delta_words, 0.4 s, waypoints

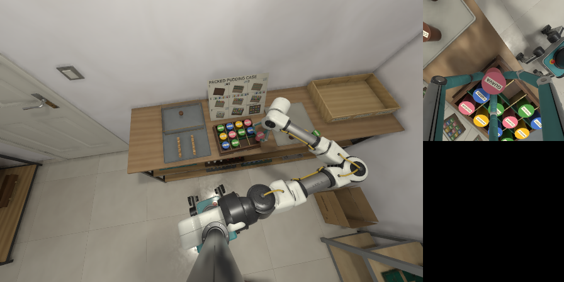R 311 850 407, 1 100 1, -86 1 -51, 45, tips 0 -28 199, 25 14 200, -25 15 199. Base. Camera 980, -1 92 40, 100 1 0

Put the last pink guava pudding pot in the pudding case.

R left 91 down 29 near 14 cw 12 close 15t500504499i493496499m506497499 B500500500
